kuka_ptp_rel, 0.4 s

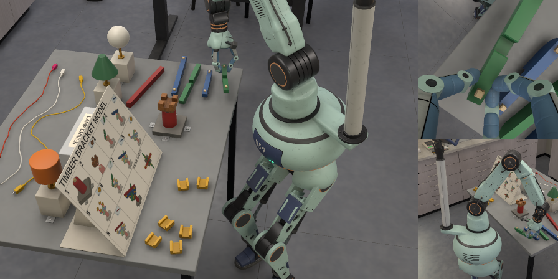R joints 92 28 123 17 46 -74, -24 -349 62, 7 24 -97, 84 -53 -8, 12, tips 0 -19 146, 6 10 142, -6 10 142. Torso joints 249. Base. Camera 955 967 1225, -42 -60 -68, -82 58 -1

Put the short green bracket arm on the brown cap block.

PTP_REL {A1 -15.36, A2 -9.08, A3 0.63, A4 -3.40, A5 3.58, A6 -1.90}
GRIP(0.0)
